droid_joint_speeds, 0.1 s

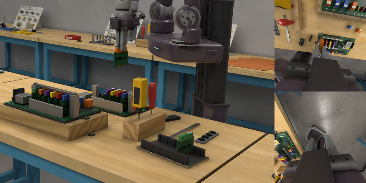R joints 72 -7 51 100 0 37 -23, 156 -477 1129, 0 0 -100, -75 -66 0, 40. L joints -12 -4 25 123 -3 35 54, 318 138 1167, 0 3 -100, 63 -77 -2, 11. Torso joints 877. Base. Camera 624 1849 1415, -21 -95 -24, -98 21 4

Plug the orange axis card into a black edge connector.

[0.00, 0.00, 0.00, 0.00, 0.00, 0.00, 0.00, 0.58, -0.77, 0.59, 0.10, -0.50, -0.01, -0.18, 0.83, 1.00, 0.000, 0.000, 0.000, 0.00]
